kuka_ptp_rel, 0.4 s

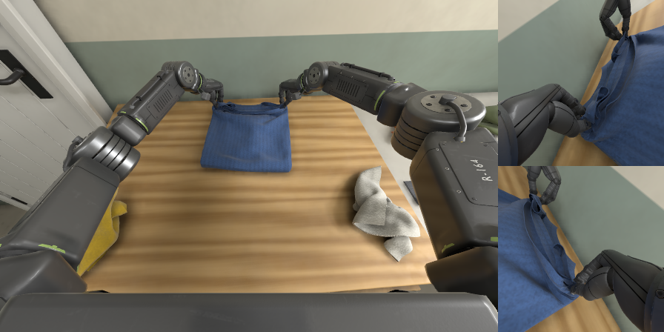R joints 87 23 -102 50 107 -33 -14, 727 -128 192, 11 7 -99, 82 56 14, 0, tips 13 30 105, 18 42 105, 7 43 106, -11 39 103, -23 40 92. L joints 68 18 -55 48 68 -52 -17, 728 111 192, 12 -8 -99, -80 58 -14, 0, tips 13 -29 104, 19 -42 106, 4 -42 105, -11 -38 102, -23 -40 92. Torso joints 660. Base. Head 0 54. Camera 128 0 638, 58 0 -82, 0 -100 0

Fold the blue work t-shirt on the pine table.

R: PTP_REL {A1 2.22, A2 2.23, A3 -4.13, A4 5.67, A5 -0.83, A6 2.46, A7 4.57}
R: GRIP(0.6)
L: PTP_REL {A1 -1.54, A2 2.59, A3 -0.44, A4 5.99, A5 -1.54, A6 -0.70, A7 3.84}
L: GRIP(0.0)
SET_base({forward 9.9, left 0.0, turn_left 0.00})
